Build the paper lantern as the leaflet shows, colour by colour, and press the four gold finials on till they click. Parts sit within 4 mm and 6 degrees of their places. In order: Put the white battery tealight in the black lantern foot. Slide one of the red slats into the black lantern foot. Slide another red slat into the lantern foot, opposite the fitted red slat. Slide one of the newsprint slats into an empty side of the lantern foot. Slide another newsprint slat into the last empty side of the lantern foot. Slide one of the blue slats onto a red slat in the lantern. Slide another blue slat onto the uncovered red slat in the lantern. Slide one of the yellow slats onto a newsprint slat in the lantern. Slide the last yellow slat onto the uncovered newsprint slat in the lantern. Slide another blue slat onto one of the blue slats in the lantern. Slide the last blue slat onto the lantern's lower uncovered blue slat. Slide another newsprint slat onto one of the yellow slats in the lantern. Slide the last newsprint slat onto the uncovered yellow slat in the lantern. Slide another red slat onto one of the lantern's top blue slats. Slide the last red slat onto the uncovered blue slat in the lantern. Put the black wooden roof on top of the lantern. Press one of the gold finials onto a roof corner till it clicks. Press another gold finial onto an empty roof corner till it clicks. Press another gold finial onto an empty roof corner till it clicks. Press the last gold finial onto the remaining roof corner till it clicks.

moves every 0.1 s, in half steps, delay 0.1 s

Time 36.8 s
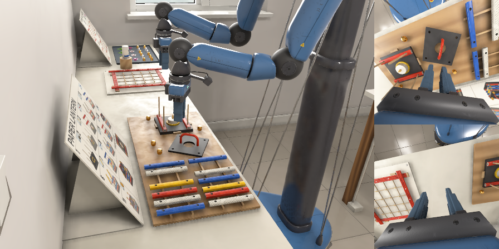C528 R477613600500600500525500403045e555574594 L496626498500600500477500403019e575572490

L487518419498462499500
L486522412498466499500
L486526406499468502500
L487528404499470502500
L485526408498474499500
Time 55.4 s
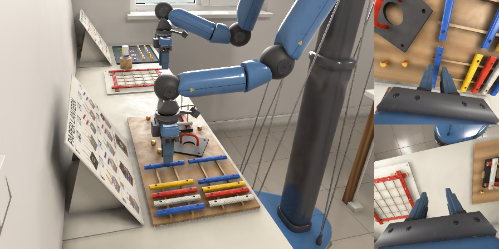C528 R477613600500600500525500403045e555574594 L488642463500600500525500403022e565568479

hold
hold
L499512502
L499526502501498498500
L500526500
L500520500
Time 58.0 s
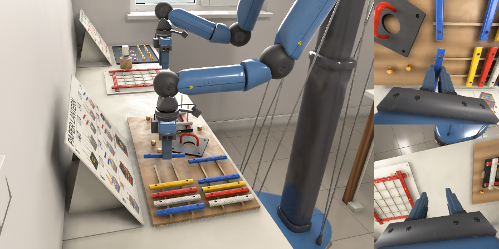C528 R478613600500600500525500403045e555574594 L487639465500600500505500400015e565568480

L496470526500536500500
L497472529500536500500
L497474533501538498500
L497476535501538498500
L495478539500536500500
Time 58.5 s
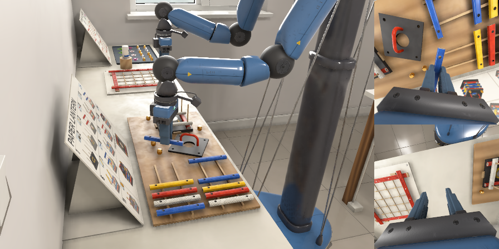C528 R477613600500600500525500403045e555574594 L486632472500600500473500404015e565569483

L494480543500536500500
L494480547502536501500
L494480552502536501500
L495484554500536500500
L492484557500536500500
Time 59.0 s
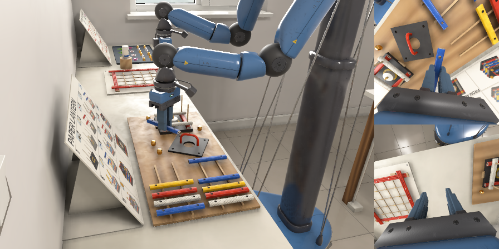C528 R477613600500600500525500403045e555574594 L485626486500600500438500421015e565569487

L491484559501538498500
L492486563501538498500
L493486566500536500500
L493486571500536500500
L490484580502536501500
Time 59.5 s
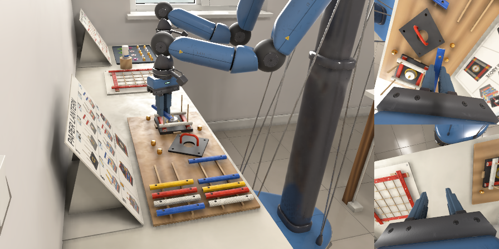C528 R477613600500600500525500403045e555574594 L483622503500600499415500448015e562567492

L489484582502534501500
L492490574500532500500
L494494564500526500500
L494500558
L494506543
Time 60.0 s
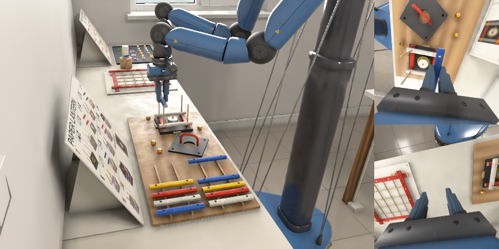C528 R477613600500600500525500403045e555574594 L480619523500600499403500474015e557564500

L497512523
L499510508
hold
hold
hold
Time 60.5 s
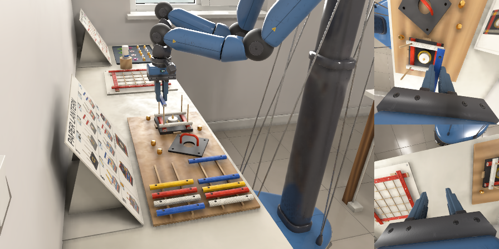C528 R477613600500600500525500403045e555574594 L479621528500600500403500474015e555562503

L502500501
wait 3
L501506498500502500500
L501514498
L500520500502500501500
L500526500
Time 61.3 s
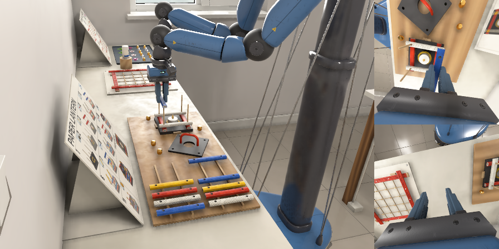C528 R477613600500600500525500403045e555574594 L480623528500600500403500475015e555562503

L502542501
L500554500
L500556500
L500550500
L499534502
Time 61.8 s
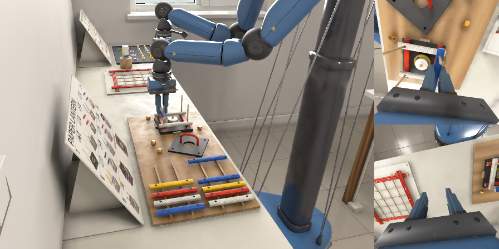C528 R477613600500600500525500403045e555574594 L480635528500600500403500474015e554561503

L500520500
L502510501
hold
hold
hold
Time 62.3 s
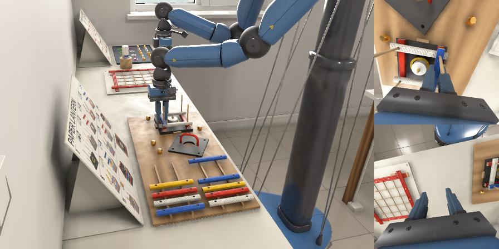C528 R478613600500600500525500403045e555574594 L480641528500600500403500474015e553560504

L500500500500500500510
L500500500500500500507
hold
hold
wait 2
L500492500
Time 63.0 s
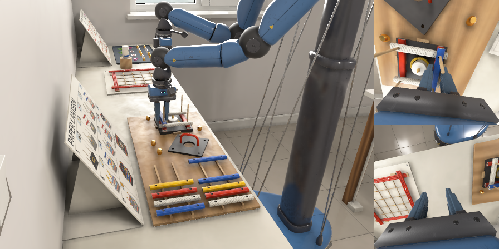C528 R477613600500600500525500403045e555574594 L480641528500600500403500474022e553560504

L500476500
L501456498500494500500
L503436497500482500500
L506430491500472500500
L510438487501468498500
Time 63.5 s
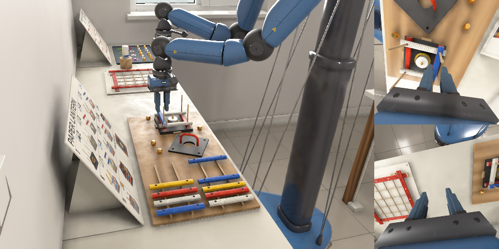C528 R477613600500600500525500403045e555574594 L480629528499600500406500466022e555562503

L513452484501466498500
L517466479498464499500
L519478475498464499500
L520490471501464498500
L524500467501464498500
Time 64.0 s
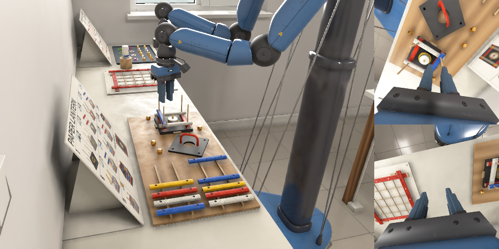C528 R477613600500600500525500403045e555574594 L484619522500600500423500437022e560565500

L531506461500464500500
L532508457500464500500
L533510455500464500500
L533510455498464499500
L535510456498464499500
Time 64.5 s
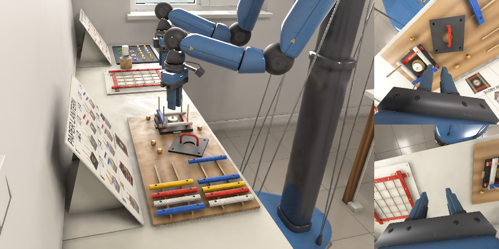C528 R477613600500600500525500403045e555574594 L493621511500600500449500414022e569570495

L533510455500464500500
L534512453500464500500
L534512453500466500500
L536510452500466500500
L541512447500464500500
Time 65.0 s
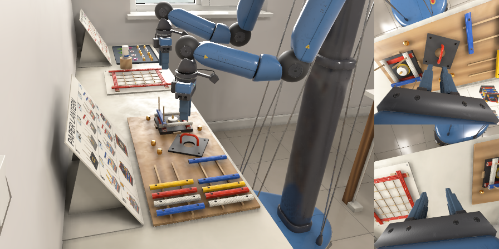C528 R477613600500600500525500403045e555574594 L502624498500600500481500402022e580574490

L544516440498464499500
L547520437498464499500
L547522437500464500500
L545528441500468500500
L541534445500476500500
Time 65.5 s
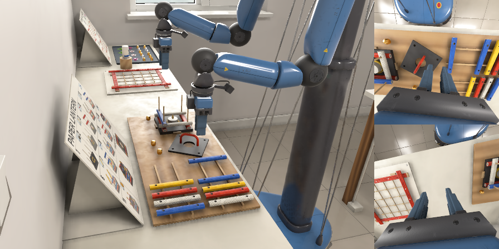C528 R477613600500600500525500403045e555574594 L514629481500600501516501401022e593576487

L533538455498486499500
L524544467498494499500
L515540480
L507530492
L503518499
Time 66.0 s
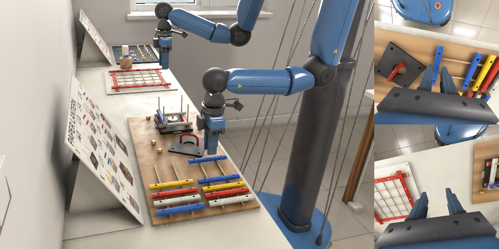C528 R478613600500600500525500403045e555574594 L521640472500600500525500403022e599576487

hold
L500500500
hold
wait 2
L500512500
L499524502
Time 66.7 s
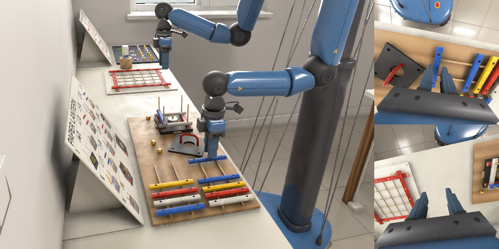C528 R477613600500600500525500403045e555574594 L521642472500600500525500403022e599576487

L499524502
L500520500
L500512500
hold
hold
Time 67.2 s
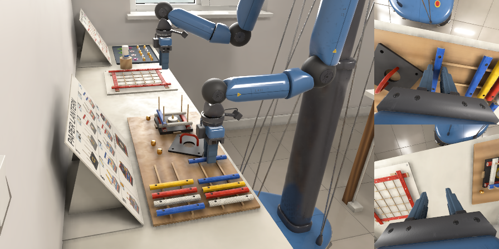C528 R477613600500600500525500403045e555574594 L521647472500600500525500403022e599576487

hold
L502500501500500500488
hold
hold
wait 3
L500492500500502500494
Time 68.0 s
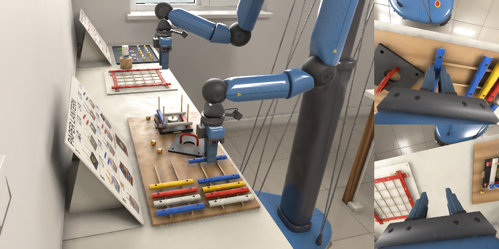C528 R477613600500600500525500403045e555574594 L521647472500600500525500403015e599576487

L500480500500506500500
L499466502500514500500
L499452504500524500500
L496446509500530500500
L497448514501534498500
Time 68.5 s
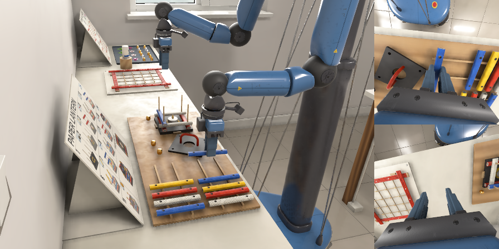C528 R477613600500600500525500403045e555574594 L521640472500600500514500401015e600576487

L495454517501536498500
L492458520500538500500
L492464525500538500500
L491468527500536500500
L490470530500536500500
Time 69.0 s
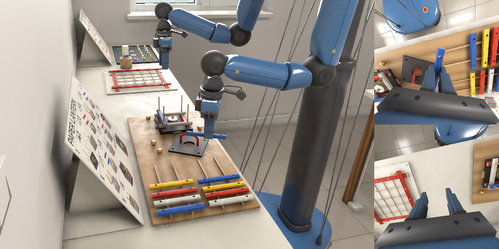C528 R477613600500600500525500403045e555574594 L519628477500600500479500402015e598576487

L491474533501536498500
L490478535501536498500
L487480538502536501500
L485482542502536501500
L486486546500538500500
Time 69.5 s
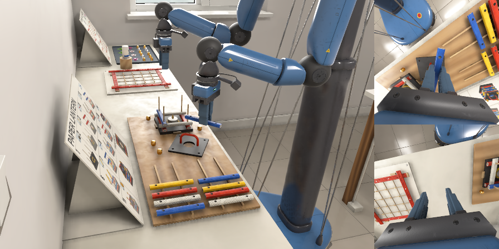C528 R477613600500600500525500403045e555574594 L516621487500600500447500415015e595576488

L484488550500538500500
L483490553500536500500
L481492557500536500500
L480494561502536501500
L478496571502536501500
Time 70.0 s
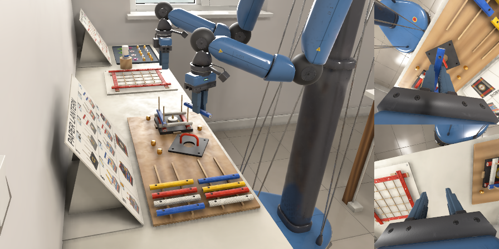C528 R478613600500600500525500403045e555574594 L512618501500600499420500439015e589575490

L473498588500536500500
L472498592500534500500
L473500584502532501500
L477504573502526501500
L482508562
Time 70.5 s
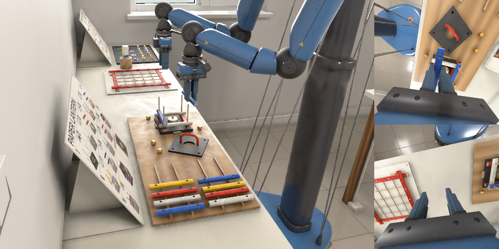C528 R477613600500600500525500403045e555574594 L505617521500600499406500466015e578573496

L487512544
L493516523
L497514507
hold
L500500500500502500500
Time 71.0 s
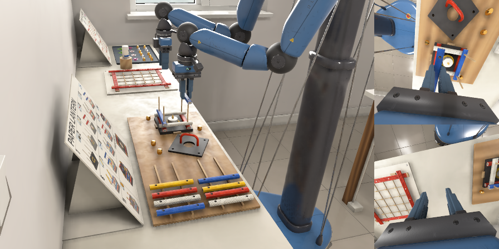C528 R477613600500600500525500403045e555574594 L501621534500600500403500474015e574571501

hold
hold
hold
L500506500
L500514500502498501500
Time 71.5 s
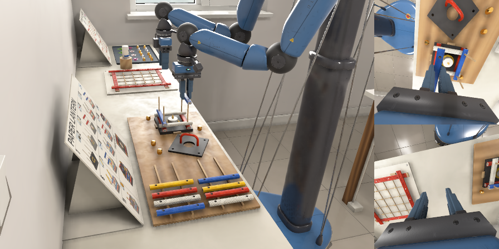C528 R477613600500600500525500403045e555574594 L501621534500600500403500475015e574571501

L502520501
L503526499
L500542500
L500556500
L500556500
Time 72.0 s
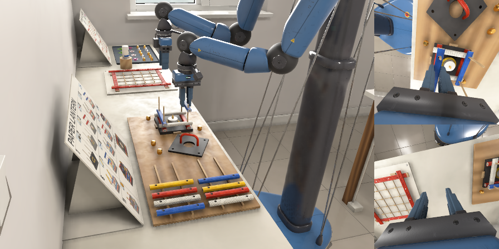C528 R478613600500600500525500403045e555574594 L502630534500600501403500474015e574571500

L500550500
L500536500
L500522500
hold
L502502501
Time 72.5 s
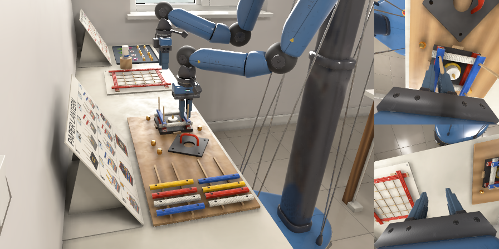C528 R477613600500600500525500403045e555574594 L501641534500600501403500474015e574571501

hold
hold
L500500500500500500510
L500500500500500500507
hold
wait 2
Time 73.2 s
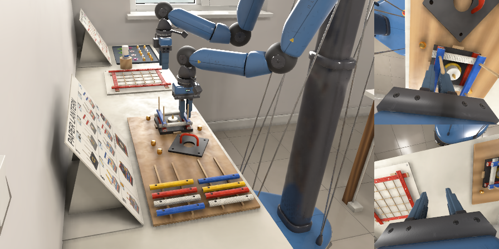C528 R478613600500600500525500403045e555574594 L501641534500600500403500474020e574571501

hold
L500496500
L500484500500498500500
L501468498500494500500
L500444494501484498500
L500424489501476498500
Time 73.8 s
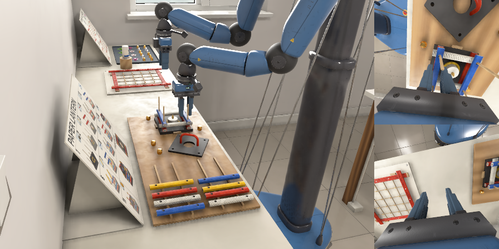C528 R477613600500600500525500403045e555574594 L501638534500600500404500473022e574571500

L499426482500470500500
L498442473498464499500
L497462464498464499500
L497478458500464500500
L496496445501464498500
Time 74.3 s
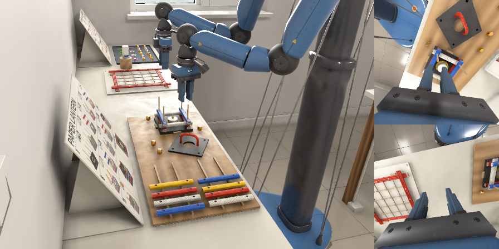C528 R478613600500600500525500403045e555574594 L501620528500600500416500446022e575572498

L496508436500464500500
L495514431500464500500
L494516429500464500500
L495516427498464499500
L495516427498464499500
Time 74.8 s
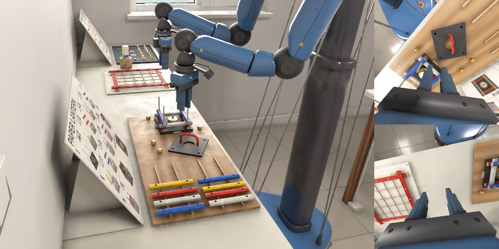C528 R477613600500600500525500403045e555574594 L500622510500600501440501420022e577573493

L495516427500466500500
L495516427500466500500
L496514425498464499500
L494514424497464501500
L494516424499464502500
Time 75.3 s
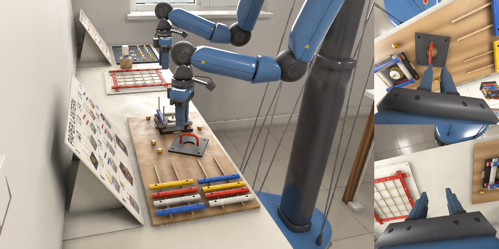C528 R477613600500600500525500403045e555574594 L498627490501600501470501404022e578573488

L495518422500464500500
L494518418498464499500
L493516415498466499500
L493520409500470500500
L492522402500474500500
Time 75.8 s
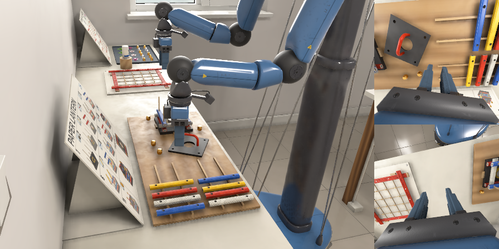C528 R477613600500600500525500403045e555574594 L496632467500600501504501400022e574572482

L493524405497474501500
L494522413497476501500
L495522431
L497520449500496500500
L499520470
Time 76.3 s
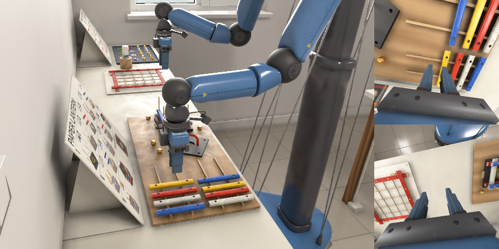C528 R477613600500600500525500403045e555574594 L495638445500600501525501403022e567568473

L499516487
L500510496
hold
hold
hold
hold
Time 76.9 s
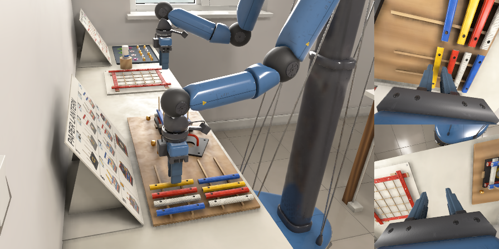C528 R477613600500600500525500403045e555574594 L494642439500600501526501403022e565567471

L499510502
L499522502498502499500
L500524500
L500520500
hold
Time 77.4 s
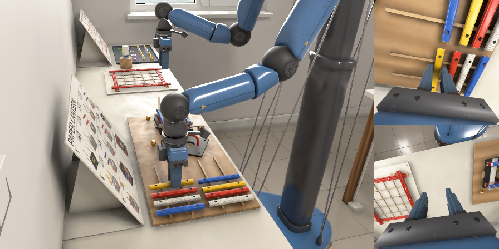C528 R477613600500600500525500403045e555574594 L494646439501600500525500403022e564566471

L500502500
hold
hold
L502500501499500502488
hold
hold
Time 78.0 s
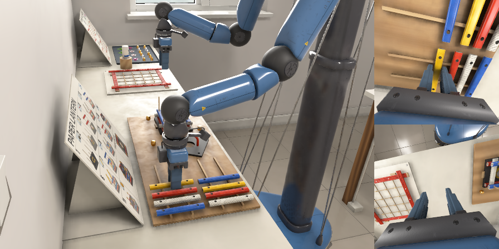C528 R477613600500600500525500403045e555574594 L494647439500600499525500403022e564566471

L498498499
hold
hold
L500496500501500498494
L502482501
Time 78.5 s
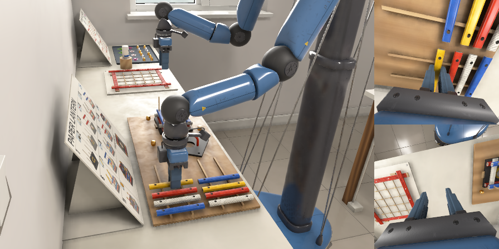C528 R477613600500600500525500403045e555574594 L494647439500600500525500403015e564567471

L500466504
L499446523
L499432545
L500438571500500500500
L496448591
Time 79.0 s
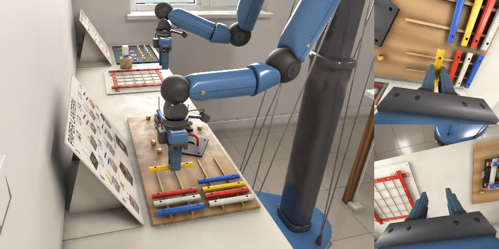C528 R477613600500600500525500403045e555574594 L494634446500600499525499403015e567568474

L496462602
L496474606
L495480608
L495486608
L495488610502500501500
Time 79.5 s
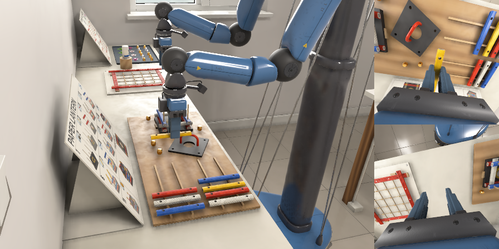C528 R477613600500600500525500403045e555574594 L492625474500600499525499403015e572571483

L495486610
L495486608
L495486608
L495488608
L495488608
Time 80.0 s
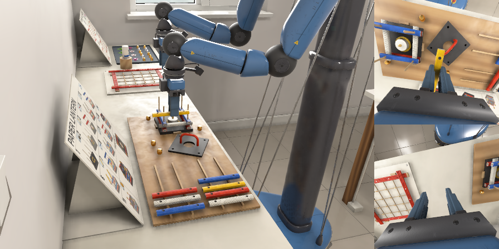C528 R477613600500600500525500403045e555574594 L491622504500600499525499403015e570571492

L495486608
L495488608
L496490602
L498494592
L498500575
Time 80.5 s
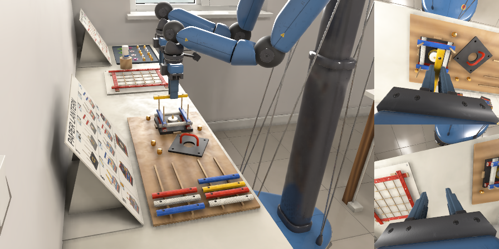C528 R477613600500600500525500403045e555574594 L490619533500600499525499403015e564567502

L497504557
L497508533
L500512515
hold
L500502500
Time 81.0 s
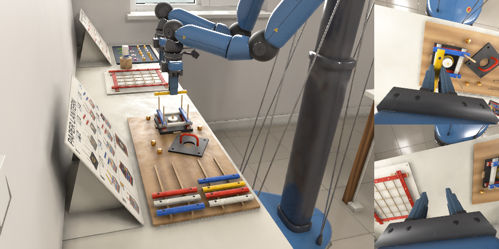C528 R477613600500600500525500403045e555574594 L490621544500600500525500403015e561564508

L500500500
hold
hold
hold
L501508498
L501518498
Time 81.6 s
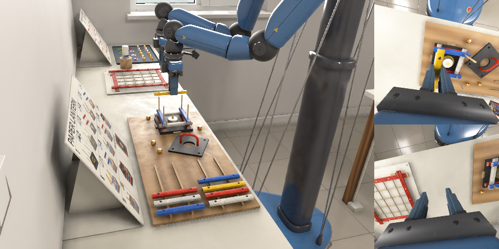C528 R477613600500600500525500403045e555574594 L489621545500600500525500403015e561564508

L500528500
L500538500
L500550500
L500556500
L500546500
